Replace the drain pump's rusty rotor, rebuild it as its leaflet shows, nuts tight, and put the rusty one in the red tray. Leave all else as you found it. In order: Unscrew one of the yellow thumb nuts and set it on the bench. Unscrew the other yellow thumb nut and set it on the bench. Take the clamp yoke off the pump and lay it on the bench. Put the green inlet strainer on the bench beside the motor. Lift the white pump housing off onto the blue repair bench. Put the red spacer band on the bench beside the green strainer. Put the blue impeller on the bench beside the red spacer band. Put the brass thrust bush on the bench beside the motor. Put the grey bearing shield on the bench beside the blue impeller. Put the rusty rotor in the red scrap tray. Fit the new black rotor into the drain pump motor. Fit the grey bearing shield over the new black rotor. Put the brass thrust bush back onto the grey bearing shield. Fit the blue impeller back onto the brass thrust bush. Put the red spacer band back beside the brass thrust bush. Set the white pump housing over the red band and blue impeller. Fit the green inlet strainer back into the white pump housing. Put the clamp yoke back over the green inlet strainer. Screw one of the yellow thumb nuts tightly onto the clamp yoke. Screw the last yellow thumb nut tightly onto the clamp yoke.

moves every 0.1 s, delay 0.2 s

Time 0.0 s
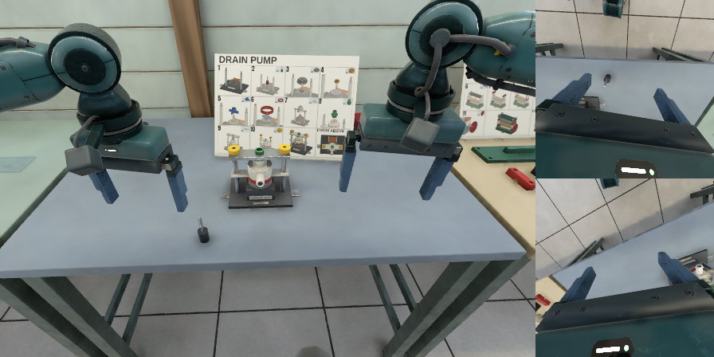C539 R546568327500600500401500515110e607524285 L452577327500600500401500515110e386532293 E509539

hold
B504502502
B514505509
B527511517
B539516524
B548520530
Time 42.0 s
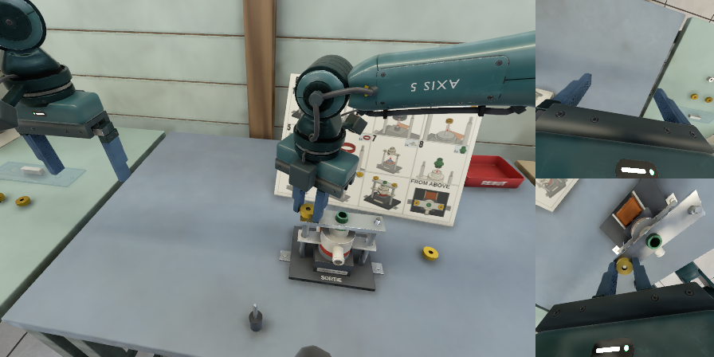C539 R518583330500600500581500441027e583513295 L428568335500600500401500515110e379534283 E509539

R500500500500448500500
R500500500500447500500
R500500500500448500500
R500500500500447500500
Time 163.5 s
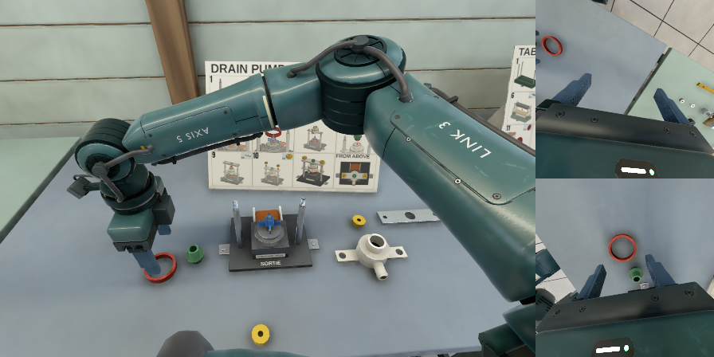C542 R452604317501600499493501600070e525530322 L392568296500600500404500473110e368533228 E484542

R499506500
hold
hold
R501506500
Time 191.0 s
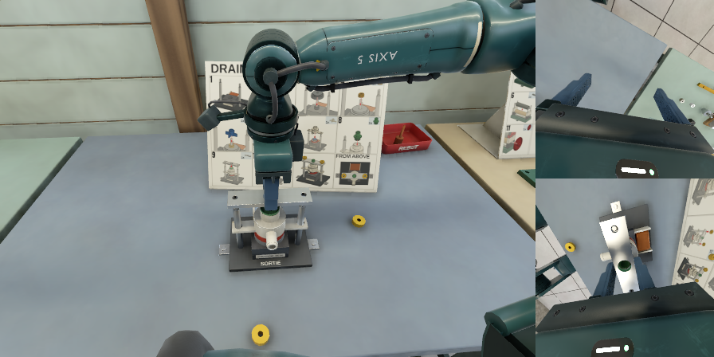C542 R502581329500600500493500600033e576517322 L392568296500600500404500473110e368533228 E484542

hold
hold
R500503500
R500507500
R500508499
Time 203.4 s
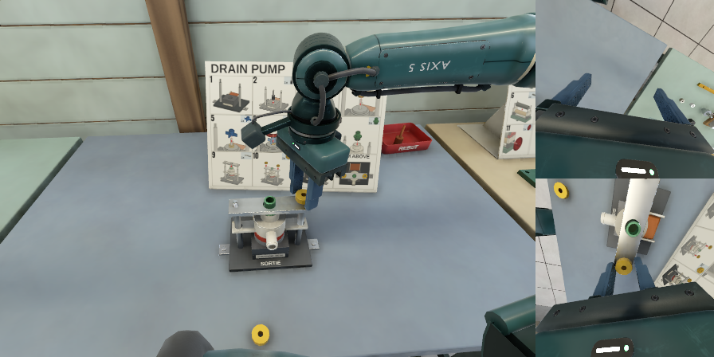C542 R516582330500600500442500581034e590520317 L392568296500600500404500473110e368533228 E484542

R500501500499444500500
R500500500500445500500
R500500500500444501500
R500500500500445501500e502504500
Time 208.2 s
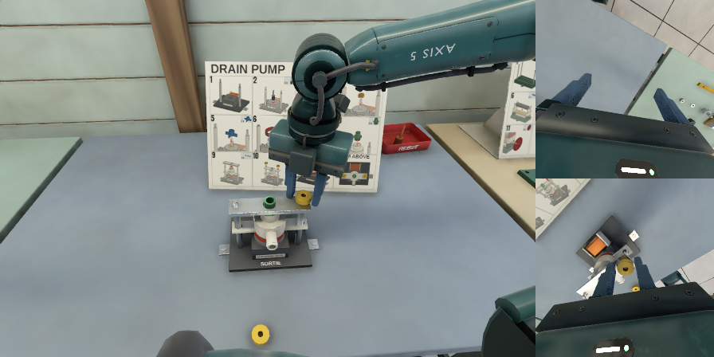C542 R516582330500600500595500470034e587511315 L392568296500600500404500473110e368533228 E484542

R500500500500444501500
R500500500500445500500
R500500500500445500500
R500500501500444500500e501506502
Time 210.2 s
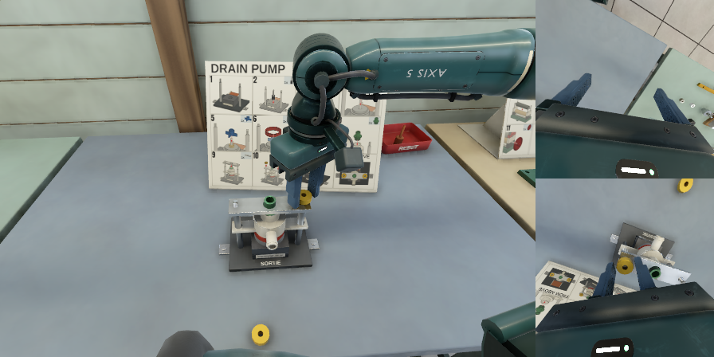C542 R516582330500600500425500434034e590525319 L392567296500600500404500473110e368533228 E484542

R500500500500532500500e499495499
R501500501500551500500
R501500501500556499500
R500500500500557499500e499493499
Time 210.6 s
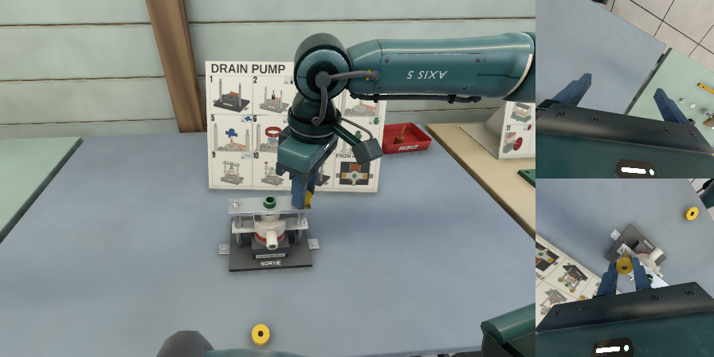C542 R516582330500600500437500422026e590525319 L392568296500600500404500473110e368533229 E484542

R500500500500556500500
R500500500500555500500
R500500500500556499500e499493499
R500500500500556500500
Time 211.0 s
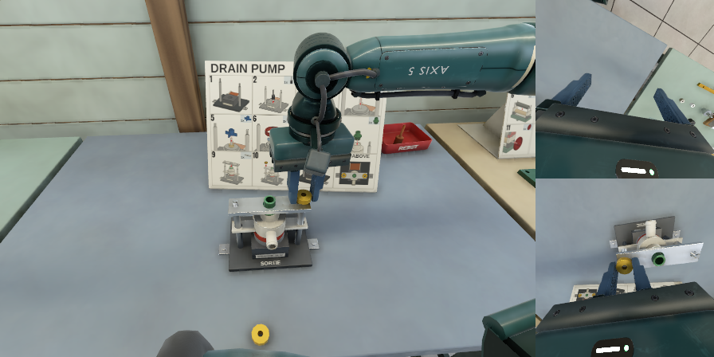C542 R516582330500600500400500494026e590523318 L392567296500600500404500473110e368533229 E484542

R500500500500555500500
R499500500499555500500e498493499
R499500501499556500500
R499500501500556500500
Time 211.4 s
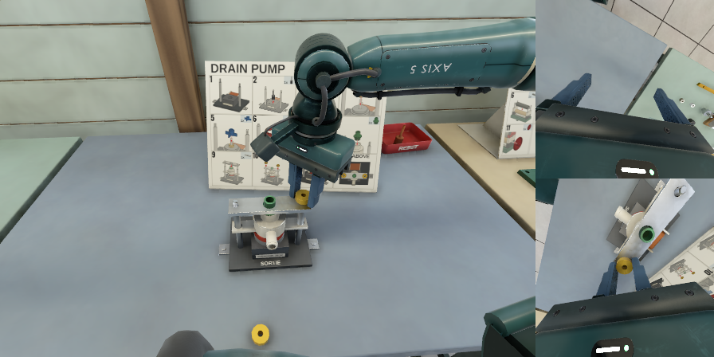C542 R516582330500600500429500570026e590521318 L392567296500600500404500473110e368533229 E484542

R499500501500555500500e497493499
R499500501499555500500
R499500501500556500500
R499500502500556500500e497492498
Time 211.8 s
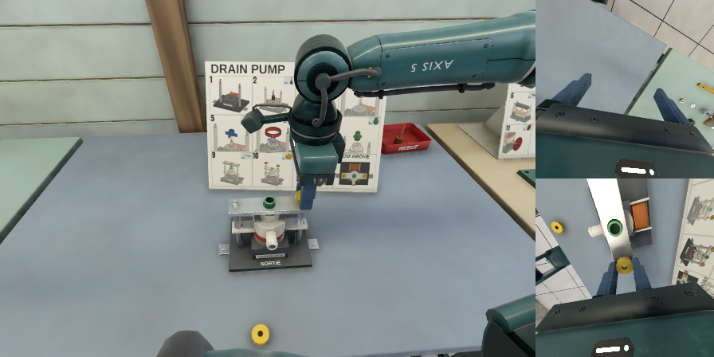C542 R517582329500600500504500600026e590518317 L392568296500600500404500473110e368533229 E484542

R499500502500555500500
R499500502500556500500
R499500502500555500500e497492498
R499500503500555500500
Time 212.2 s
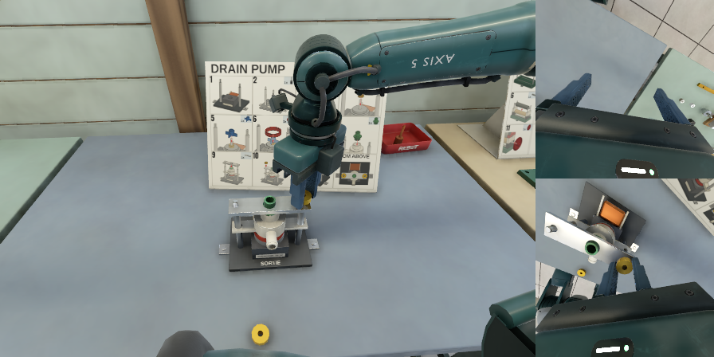C542 R516582329500600500577500564026e589515316 L392568296500600500404500473110e368533229 E484542

R500500503500555500500
R500500503500556500500e497490497
R500500503500556500500
R500500503500556499500
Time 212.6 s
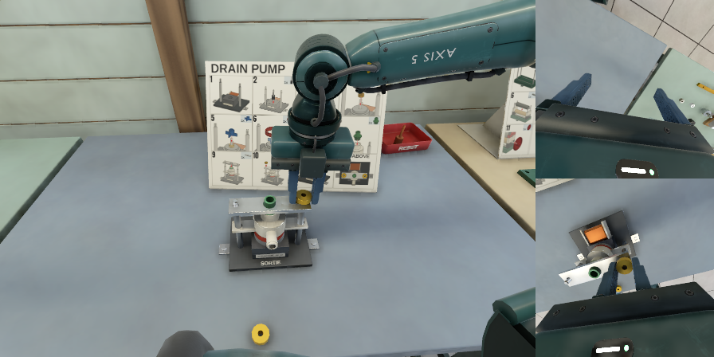C542 R516582329500600500599500486026e588512315 L392567296500600500404500473110e368533229 E484542

R501500503500555499500
R501500503500556499500e495488496
R501500502500552499500
R501500502500533499500
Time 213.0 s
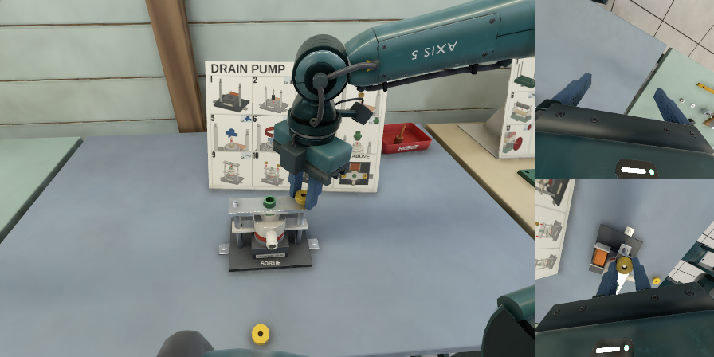C542 R516582329500600500556500417026e587508314 L392567296500600500404500473110e368533229 E484542

hold
hold
hold
R501500502500477499510
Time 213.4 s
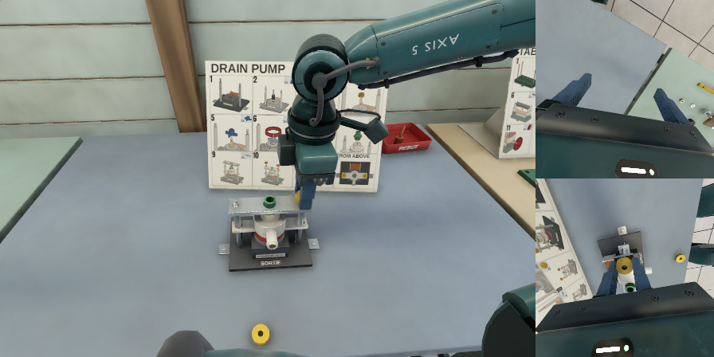C542 R516582329500600500509500400026e586505313 L392567296500600500404500473110e368533229 E484542

R501500502500453499508
R501500501500444500500
R500500500500444500500e503508503
R500500500500445500500
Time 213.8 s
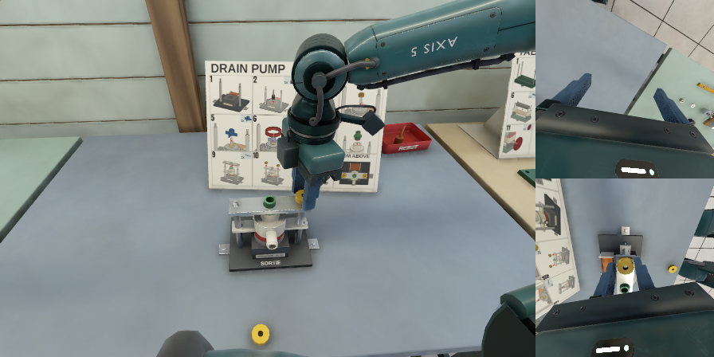C542 R516582330500600500542500409034e586507314 L392567296500600500404500473110e368533229 E484542

R500500500500445500500
R501500500500445500500
R500500500500445500500e502506502
R500501500500445500500
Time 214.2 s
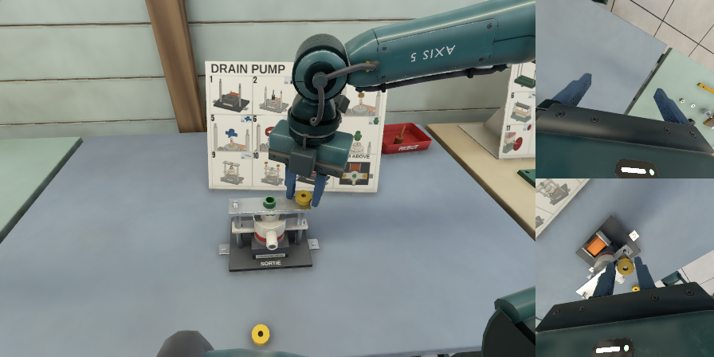C542 R516582330500600500596500470034e588511315 L392568296500600500404500473110e368533228 E484542

R500500500500445500500
R500500500500444500500
R500500500500444500500e502504501
R500500500500445501500
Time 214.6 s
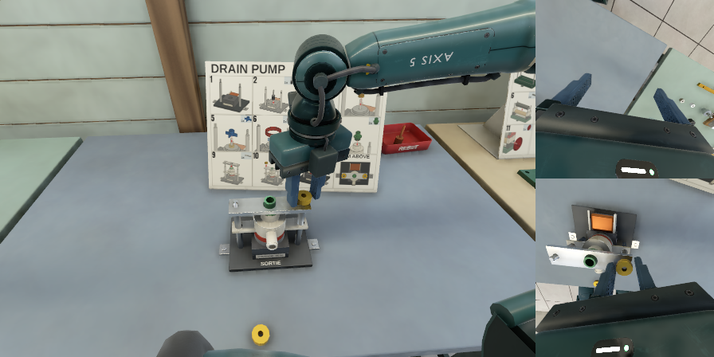C542 R516582330500600500586500550034e589515316 L392568296500600500404500473110e368533228 E484542

R499500500500445501500
R500500500500445500500
R500500500500445500500e499506502
R500500500500445500500
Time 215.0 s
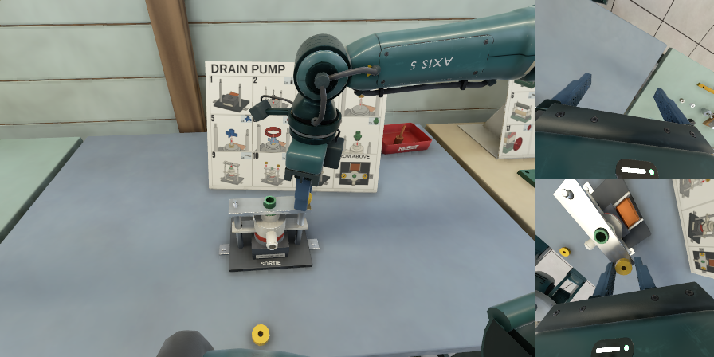C542 R516582330500600500520500598034e589518317 L392568296500600500404500473110e368533229 E484542

R500500500500445500500
R500500500500445500500e501504501
R500500500500444500500
R500500500500444500500
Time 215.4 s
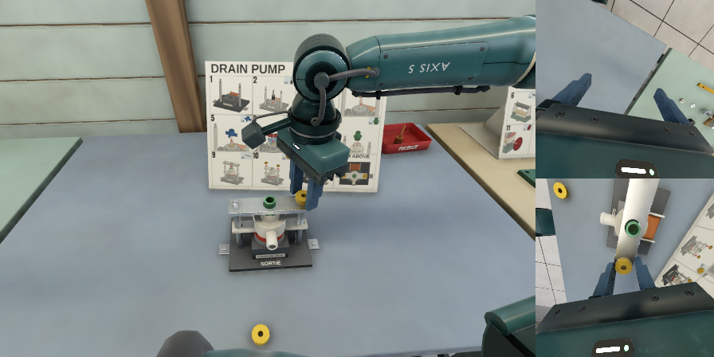C542 R516582330500600500441500581034e590521318 L392568296500600500404500473110e368533228 E484542

R500501500500445500500e501504501
R500501500500445500500
R500500499500445500500
R500500500500445500500
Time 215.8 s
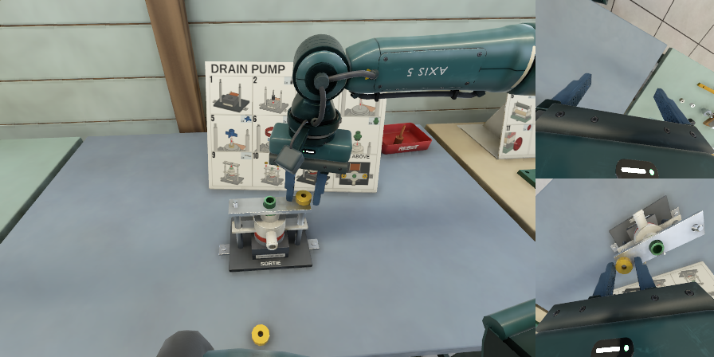C542 R516582330500600500401500510034e590523318 L392568296500600500404500473110e368533228 E484542

R500500500500445500500e501502500
R500500500500445500500
R500500500500452500466
R500500500500491500500
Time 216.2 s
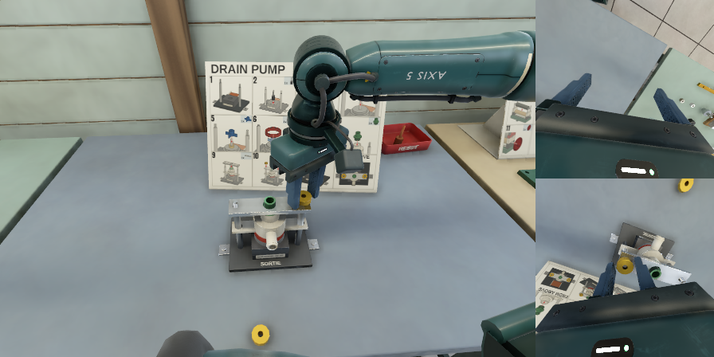C542 R516582330500600500425500433034e590525318 L392568296500600500404500473110e368533228 E484542

R500500500500532500500
R500500501500552500500e498493499
R500500501500556500500
R500500501500556500500
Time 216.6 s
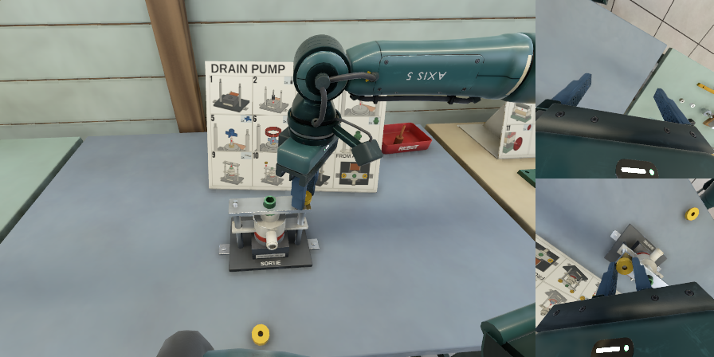C542 R516582330500600500437500422027e590526319 L392568296500600500404500473110e368533229 E484542

R500500501500556499500e499494499
R500500501500556499500
R500500501500556500500
R500500501500555500500e499494499
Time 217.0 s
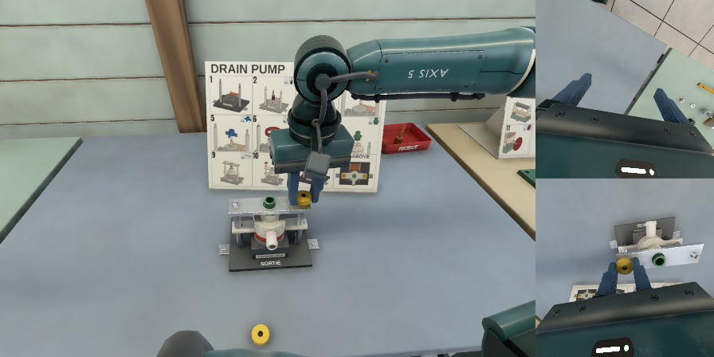C542 R516582330500600500400500495026e590523318 L392568296500600500404500473110e368533229 E484542

R500500501500555499500
R500500501500555499500e498492499
R500500501500556500500
R500500501500555500500
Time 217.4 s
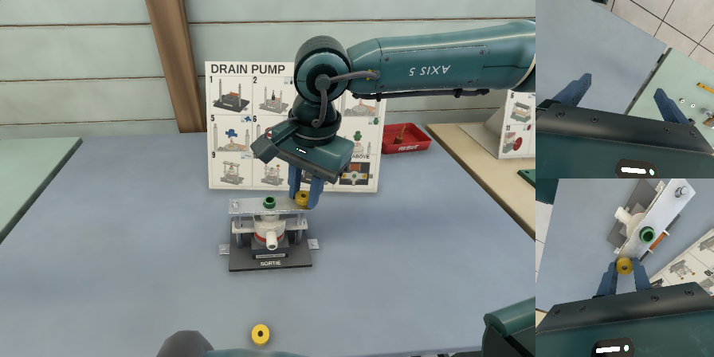C542 R516582330500600500429500570026e590521318 L392568296500600500404500473110e368533229 E484542

R499500501499555500500e497493499
R499500501499556500500
R499500501500556500500
R500500502500556500500e498492498
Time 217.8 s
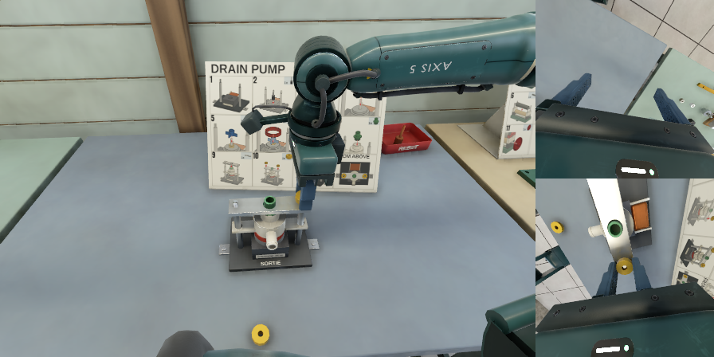C542 R516582329500600500504500600026e589519317 L392568296500600500404500473110e368533229 E484542

R500500502500555500500
R500500502500556500500
R500500502500556500500e497491498
R500500502500556500500
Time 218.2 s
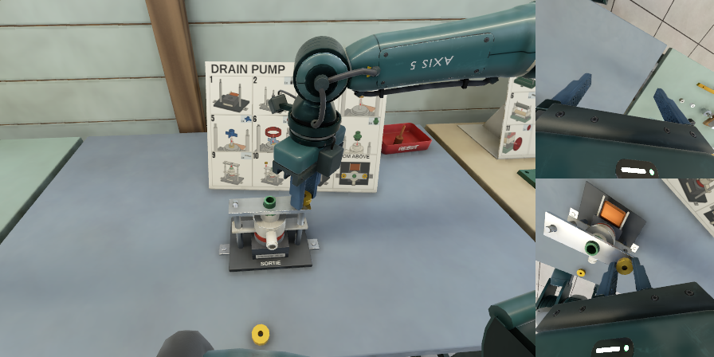C542 R516582329500600500577500564026e589516316 L392568296500600500404500473110e368533229 E484542

R500500502500556500500
R500500502500555500500e496490497
R500500502500556499500
R500500502500556499500
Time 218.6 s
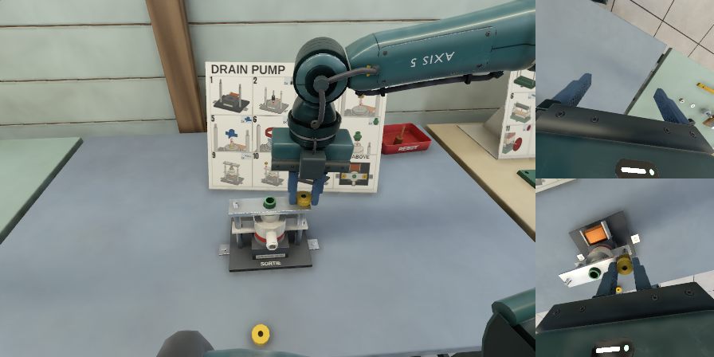C542 R516583329500600500599500486026e588513316 L392568296500600500404500473110e368533229 E484542

R500500502500556499500
R501500502500555499500e496489496
R501500502500552499500
R501500502500533499500
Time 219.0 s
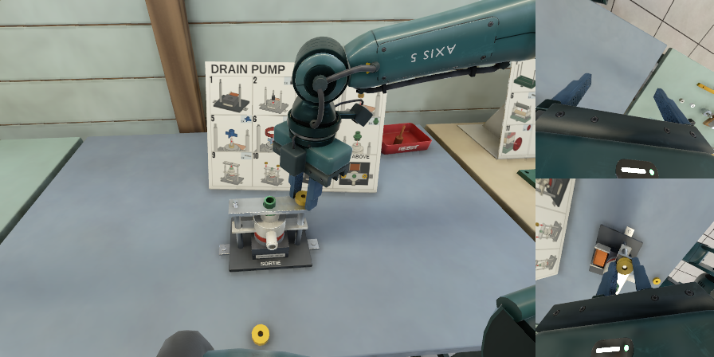C542 R516583329500600500556500417026e587509314 L392568296500600500404500473110e368533229 E484542

R501500502500512500500
hold
hold
R501500502500476500510
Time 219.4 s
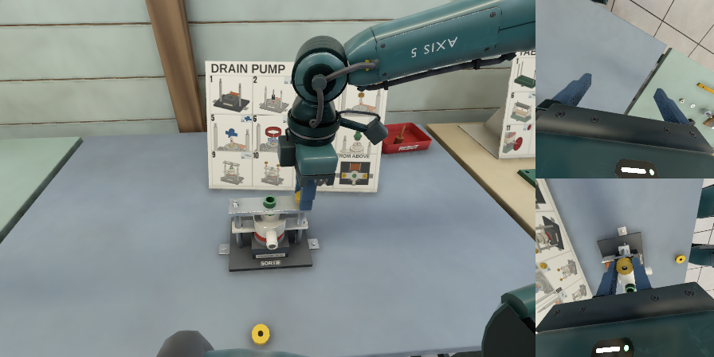C542 R516582329500600500509500400026e586506313 L392567296500600500404500473110e368533229 E484542

R501500502500453500508
R500500500499445500500e503508503
R499500500500445500500
R500500500500444500500
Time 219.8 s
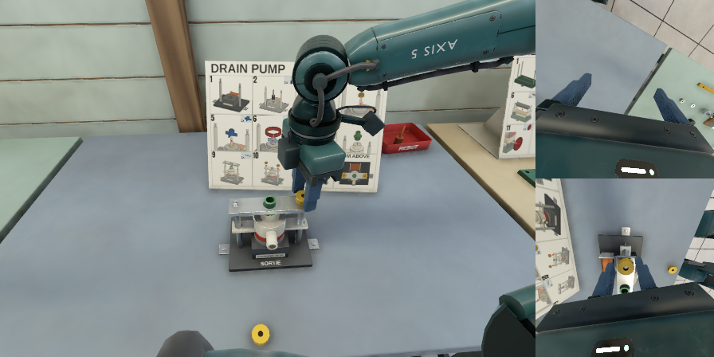C542 R516582330500600500542500409034e587508314 L392567296500600500404500473110e368533228 E484542

R500500500500445500500
R500500500500445500500e502506502
R500500499500445500500
R500500499500445500500
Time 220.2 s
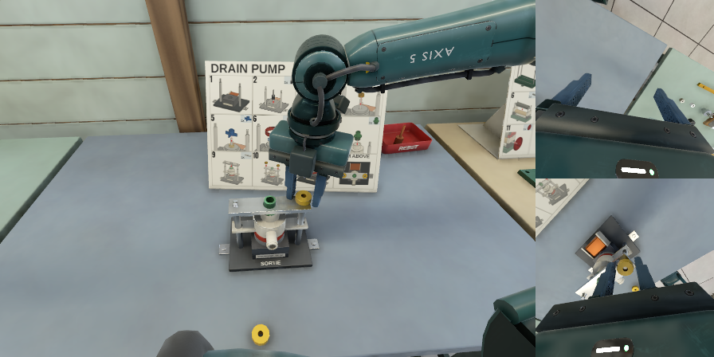C542 R516582330500600500595500470034e588512315 L392567296500600500404500473110e368533228 E484542

R500500500500445501500
R500500500500445501500e502506501
R500500500500445500500
R500500500500445500500
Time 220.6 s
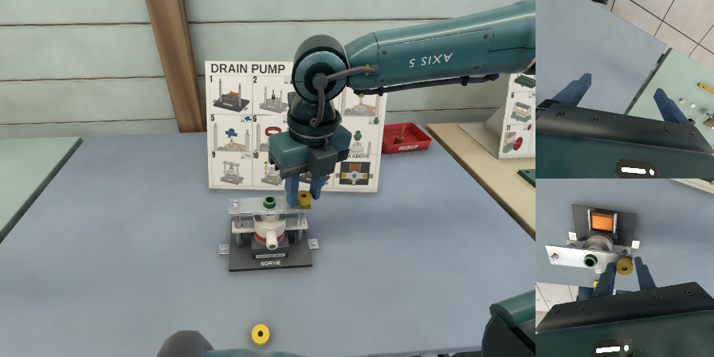C542 R516582330500600500586500551034e589515316 L392567296500600500404500473110e368533228 E484542

R500501500500444500500e501506502
R500501500500445500500
R499500500500445500500
R500500500500445501500
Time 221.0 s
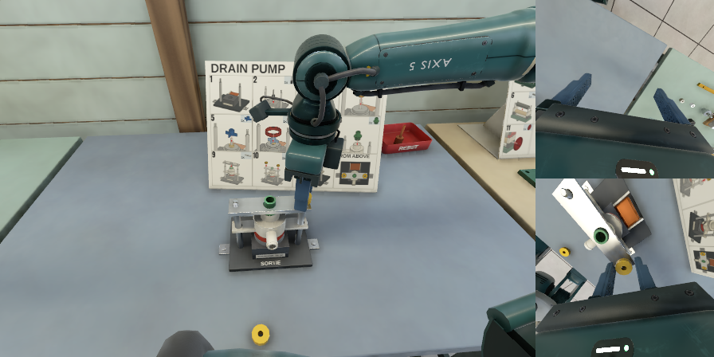C542 R516582330500600500520500598034e589518317 L392567296500600500404500473110e368533228 E484542

R500500500500445501500e502504500
R500500500500445500500
R500499500500444500500
R500500500500445500500
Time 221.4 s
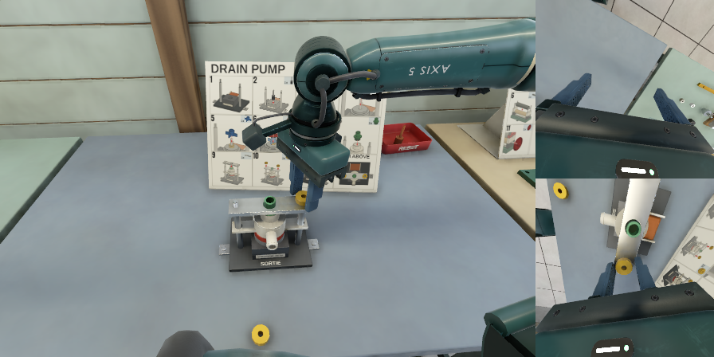C542 R516583330500600500442500581034e590521318 L392568296500600500404500473110e368533228 E484542

R500500500500444500500e500504501
R500500500500445500500
R500500500500445500500
R500500500500445500500e500504501
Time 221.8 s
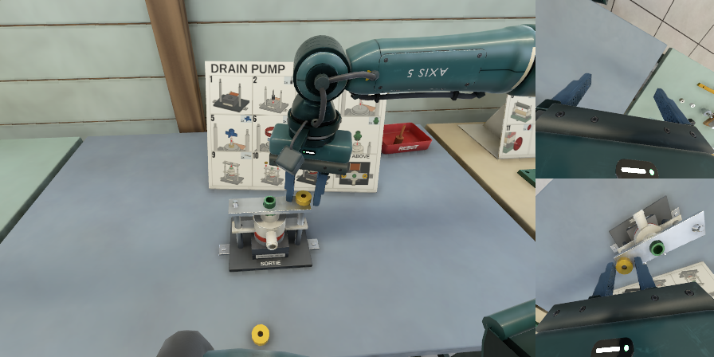C542 R516582330500600500401500510034e590523318 L392567296500600500404500473110e368533228 E484542

R500501500500444500500
R500500500500444500500
R500500500500452500466e499502501
R500500500500490500500
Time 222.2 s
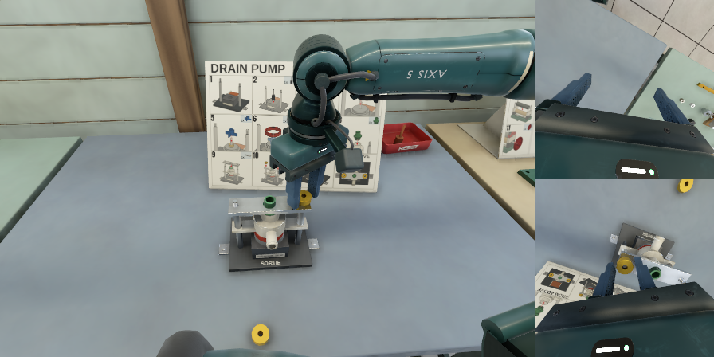C542 R516582330500600500426500433034e590525319 L392567296500600500404500473110e368533229 E484542

R500500500500530500500
R500500501500549500500
R500500501500553500500e501493498
R500500501500554500500
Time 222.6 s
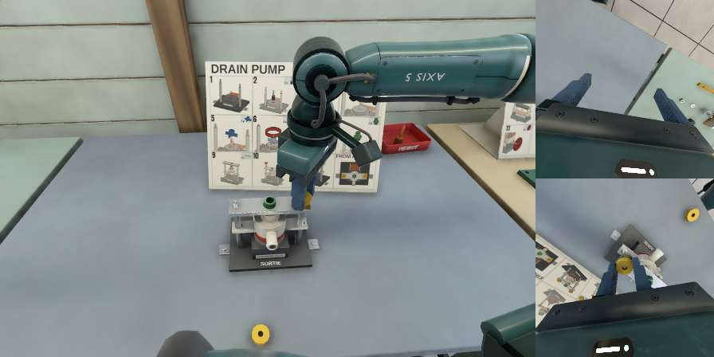C542 R516583330500600500439500421027e590526319 L392568296500600500404500473110e368533229 E484542

R500500501500553499500
R500500501500553499500
R500500501500553499500e499493499
R500500501500553499500
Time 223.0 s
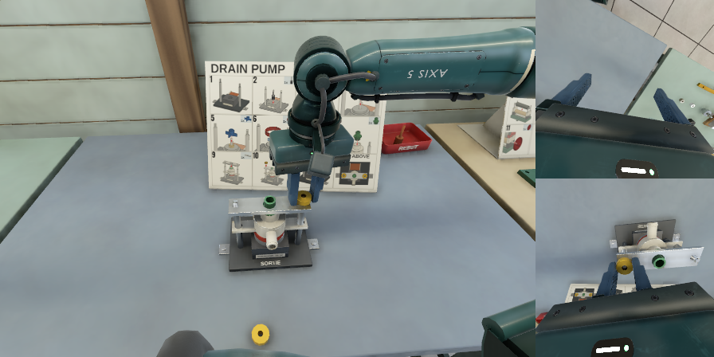C542 R516582330500600500401500489026e590524318 L392568296500600500404500473110e368533229 E484542

R500500501500553499500
R500500501500553499500e498493499
R499500501500553499500
R499500501500554499500
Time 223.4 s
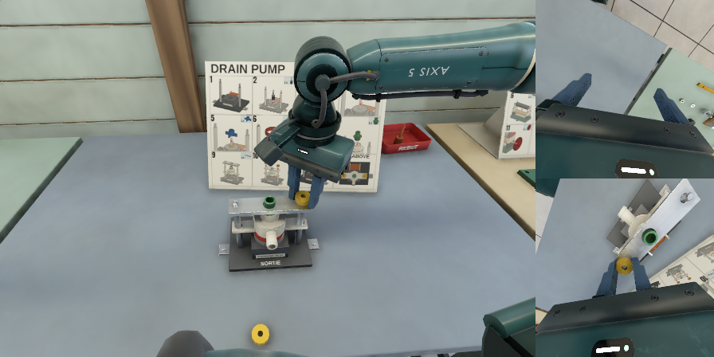C542 R516583330500600500423500564026e590522318 L392567296500600500404500473110e368533229 E484542

R499500501500553500500e498493499
R499500501500553500500
R499500501500553500500
R499500502500553500500e498492498
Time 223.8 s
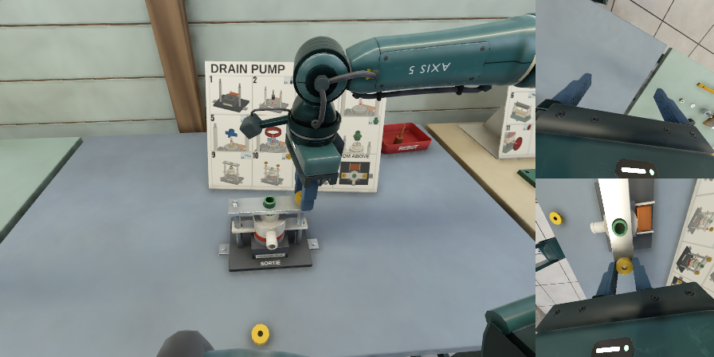C542 R516583330500600500492500600026e589519317 L392567296500600500404500473110e368533229 E484542

R499499502500553500500
R499499502500553500500
R499499502500552500500
R499499502500553500500e498491498
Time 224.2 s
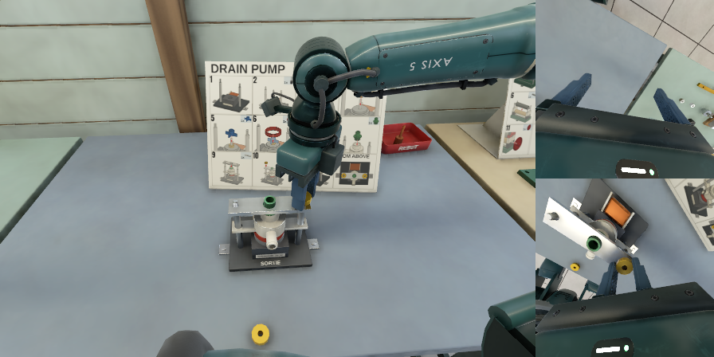C542 R516583329500600500566500575026e589516317 L392568296500600500404500473110e368533229 E484542

R500499502500554500500
R500499502500555500500
R500500501500555499500e497492498
R500500500500553499500
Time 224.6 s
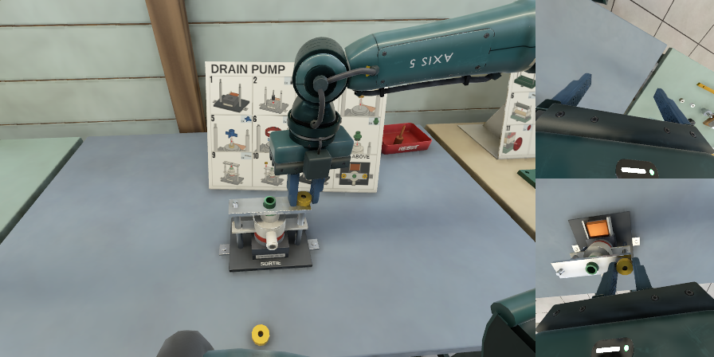C542 R516583330500600500600500507027e588514316 L392568296500600500404500473110e368533228 E484542

R499500500500551500500e497490497
R499500500500534500500
hold
hold
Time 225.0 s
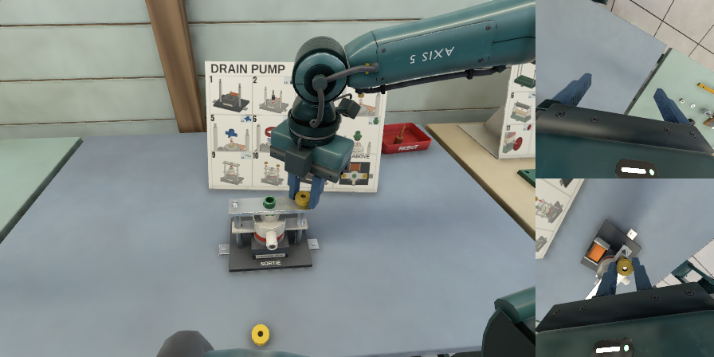C542 R516583330500600500576500435027e587510315 L392568296500600500404500473110e368533228 E484542

hold
R499500501500516500500
R499499501500528500500
R499499501500522500500
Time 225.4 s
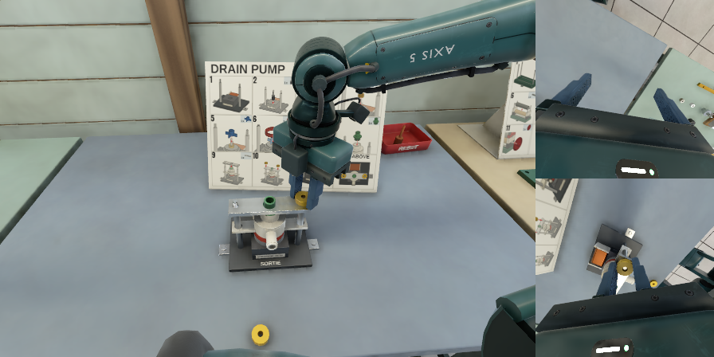C542 R516583330500600500569499428026e587509315 L392568296500600500404500473110e368533228 E484542

hold
hold
R499500501501501501512
hold
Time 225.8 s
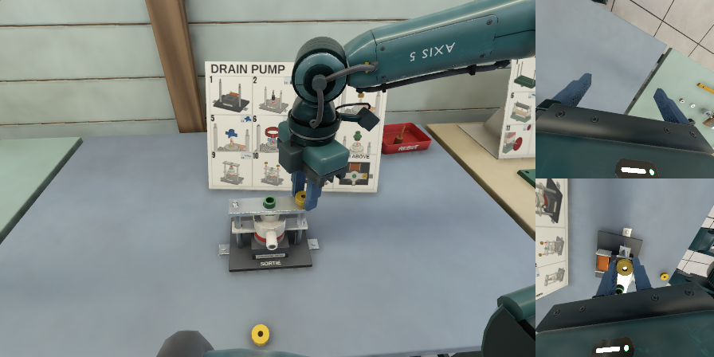C542 R517583330501600499548499412027e587509314 L392568296500600500404500473110e368533228 E484542

R499500501500501500500
hold
R500498499
R499488498
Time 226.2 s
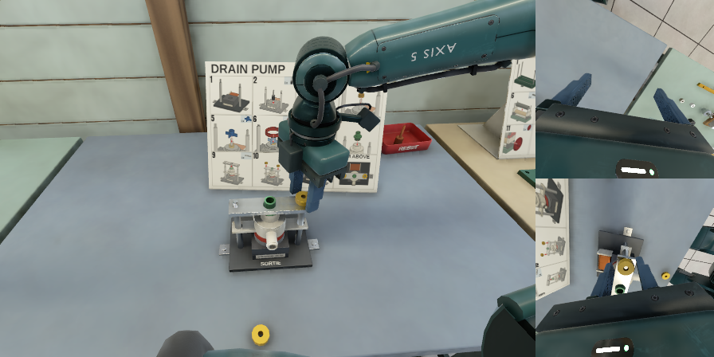C542 R516583330500600500547500412039e587509314 L392568296500600500404500473110e368533228 E484542

R498480495500498500500
R494486486500493500500
R490498477500487500500
R488508473500484500500
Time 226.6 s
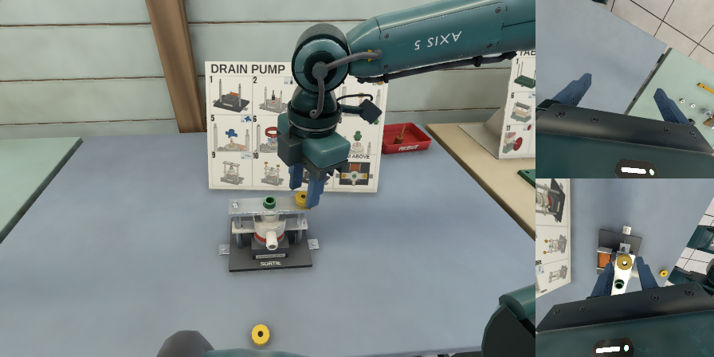C542 R516578329500600500548500412039e587507313 L392568296500600500404500473110e368533228 E484542

R488513471500482500500
R488517471500481500500e485499506
R488519472500482501500e483500507
R488520472499482501500
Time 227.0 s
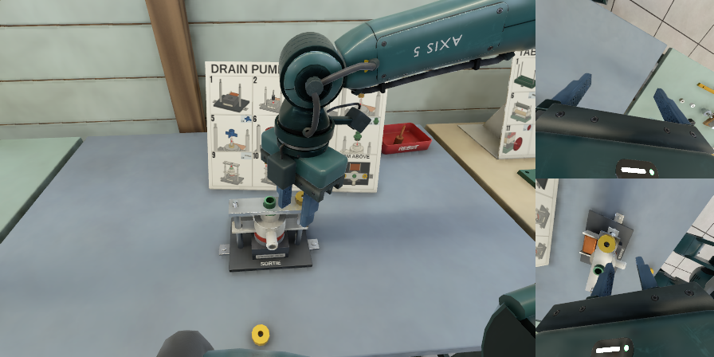C542 R511580318500600500567500425039e583506315 L392568296500600500404500473110e368533228 E484542

R489520473499482500500
R489521474500482500500
R489522474500482501500
R489523475500482501500
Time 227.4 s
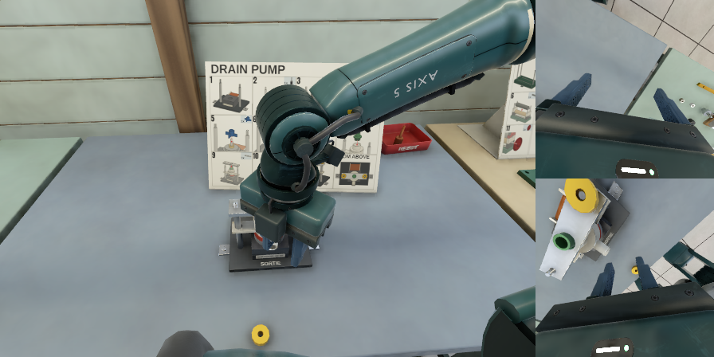C542 R506589306500600500585500447039e574507318 L392568296500600500404500473110e368533228 E484542

R490524476500482500500
R491524477499482500500
R492524480499484500500
R494523485500489501500e476511504
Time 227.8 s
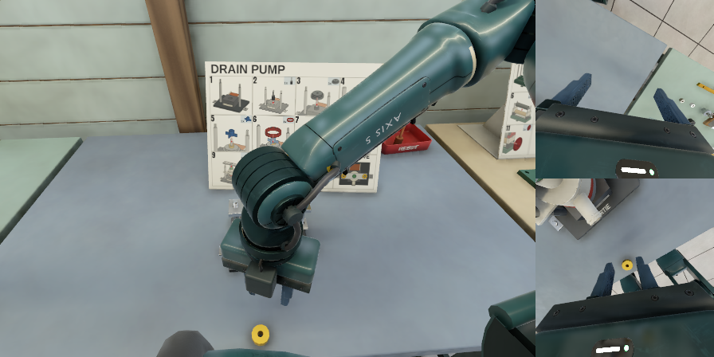C542 R501599295500600500596500472039e562511323 L392568296500600500404500473110e368533228 E484542

R496520491500490501500
R499512496500475500500
R500504499500456500500
R500500500500448501500e499498499
